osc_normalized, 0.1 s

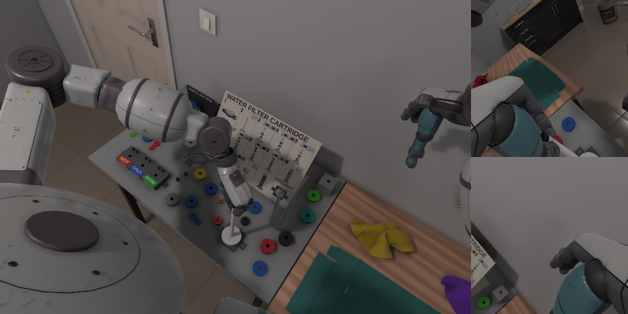R 615 -438 567, 0 0 -100, 100 0 0, 119, tips 21 -14 152, 30 130 154, 6 130 155. L 466 -73 246, 1 1 -100, 53 85 2, 0, tips 21 -44 153, 25 -71 155, 9 -55 79. Base. Camera 69 -169 1063, 57 15 -81, 31 -95 4

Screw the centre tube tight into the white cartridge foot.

[0.000, 0.000, 0.000, 0.000, 0.000, 0.000, -1.00, 0.000, 0.000, 0.000, 0.000, 0.000, 0.000, 0.000, 0.000, 0.000, -0.002, -0.003, 0.000, -0.001, 0.005, -0.304, 1.00, 0.000, 0.000, 0.000, 0.000, 0.000, 0.000, 0.000, 0.000, 0.000, 0.000, 0.000, 0.000]
